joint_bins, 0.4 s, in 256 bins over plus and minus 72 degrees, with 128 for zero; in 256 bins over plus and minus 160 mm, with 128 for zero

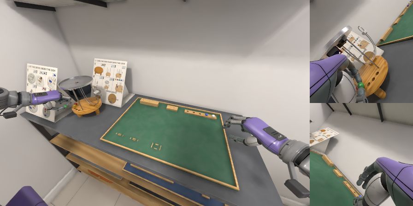R joints 88 67 -72 121 38 -14 38, 535 -108 113, 44 43 -79, 57 55 62, 26, tips 15 26 124, 24 67 125, 6 68 125, -10 40 66. L joints 139 110 -112 70 140 -51 -83, 374 662 87, 40 7 -91, -88 32 -36, 4, tips 17 -33 106, 19 -59 107, 7 -45 65, -10 -42 58. Torso joints 385. Base. Head 26 35. Camera 179 38 431, 73 35 -58, 43 -90 0

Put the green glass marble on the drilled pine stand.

128 128 128 128 128 128 128 68 128 128 128 128 128 128 128 128 128 128 128 128 131 122 119 127 133 135 126 1 128 128 128 128 128 128 128 128 128 128 128 128 128 128 128 128 128 128
